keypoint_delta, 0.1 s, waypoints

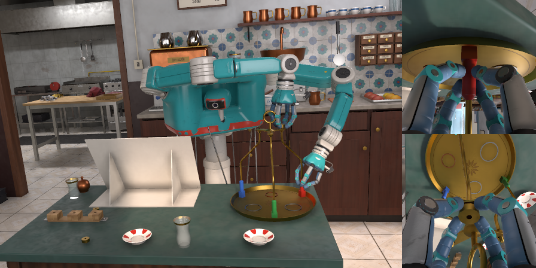R 272 278 1332, -10 99 -3, -56 -8 -83, 23, tips 0 -18 123, 18 0 123, 0 19 123, -19 0 123. L 352 522 1365, -57 79 -23, 79 44 -43, 12, tips 0 13 123, 15 0 123, 0 -12 123, -12 0 123. Base. Camera 575, -1 22 98, 100 7 0

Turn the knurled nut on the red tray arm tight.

R501500500492500509506501490t500497500i503500500m500503500r497500500 L500506502491493502508502493t502479487i467506476m508527481r528506479 B500500500
